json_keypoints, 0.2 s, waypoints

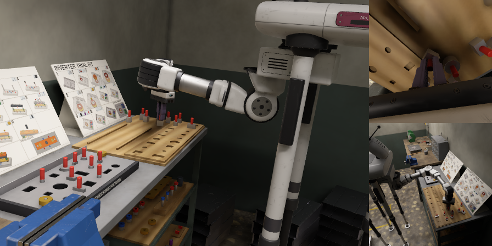R 732 -244 918, 1 0 -100, 94 -35 1, 11. Camera -30 1107 1294, 42 -87 -25, -89 -45 9
{"arm": {"points": [731.4, -243.8, 1038.4, 717.5, -238.6, 918.3, 746.6, -249.5, 918.5]}}

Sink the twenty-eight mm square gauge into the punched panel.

{"arm": {"points": [728.1, -232.1, 1078.4, 719.5, -228.9, 958.3, 738.2, -235.9, 958.4]}}
